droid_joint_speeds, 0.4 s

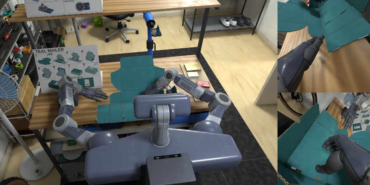R joints 32 83 -75 80 104 -75 -42, 503 -46 929, 0 -1 -100, 4 100 -1, 58, tips 15 10 125, 21 83 125, 4 84 125, -12 84 121, -28 86 109. L joints 42 82 -70 34 108 -93 -87, 593 332 880, -1 -3 -100, -17 98 -3, 29, tips 56 -104 74, 27 -143 97, 5 -153 102, -18 -145 98, -40 -125 83. Torso joints 483. Base. Camera -392 112 1926, 70 -6 -71, -11 -99 -2

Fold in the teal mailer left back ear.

[0.02, -0.20, -0.15, 0.01, -0.13, 0.16, -0.10, 0.39, 0.000, 0.000, 0.000, 0.000, 0.000, 0.000, 0.000, 0.000, 0.000, 0.000, 0.000, 0.000, 0.000, 0.000, 0.000, -0.31, 0.05, -0.04, -0.48, 0.00, 0.07, -0.11, 0.70, 0.000, 0.000, 0.000, 0.000, 0.000, 0.000, 0.000, 0.000, 0.000, 0.000, 0.000, 0.000, 0.000, 0.000, 0.000, -0.001, 0.000, 0.000, 0.000]
